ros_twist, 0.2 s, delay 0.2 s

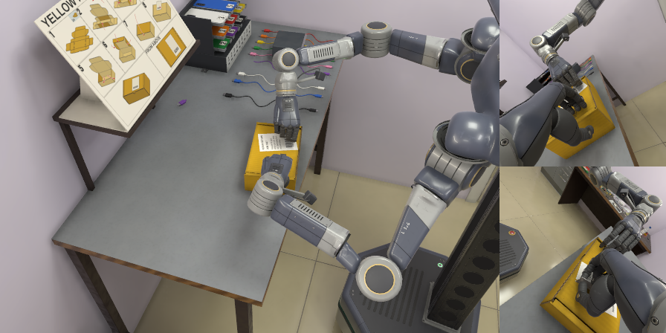R 517 48 68, -1 2 -100, -46 89 2, 0, tips 17 38 106, 19 50 108, 7 45 65, -10 41 58, -22 40 52. L 474 206 69, 10 -42 -90, -18 88 -43, 37, tips 15 -22 124, 21 -72 125, 4 -75 126, -12 -73 121, -28 -75 109. Base. Camera 184 1000 1005, 31 -62 -73, -90 -43 -2

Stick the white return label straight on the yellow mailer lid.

right_twist: {linear: {x: -0.004, y: -0.001, z: 0.013}, angular: {x: -0.04, y: -0.02, z: 0.00}}
right_gripper: {position: 0.000}
right_thumb: {thumb_x: 0.000, thumb_y: 0.000, thumb_z: 0.000}
right_index: {index_x: 0.000, index_y: 0.000, index_z: 0.000}
right_middle: {middle_x: 0.000, middle_y: 0.005, middle_z: -0.007}
right_ring: {ring_x: 0.001, ring_y: 0.006, ring_z: -0.005}
right_little: {little_x: 0.000, little_y: 0.000, little_z: 0.000}
left_twist: {linear: {x: 0.000, y: 0.000, z: 0.000}, angular: {x: 0.00, y: 0.00, z: 0.00}}
left_gripper: {position: 0.035}
left_thumb: {thumb_x: 0.000, thumb_y: 0.000, thumb_z: 0.000}
left_index: {index_x: 0.000, index_y: 0.000, index_z: 0.000}
left_middle: {middle_x: 0.000, middle_y: 0.007, middle_z: -0.001}
left_ring: {ring_x: 0.000, ring_y: 0.000, ring_z: 0.000}
left_little: {little_x: 0.000, little_y: 0.000, little_z: 0.000}
cmd_vel: {linear: {x: 0.000, y: 0.000}, angular: {z: 0.00}}
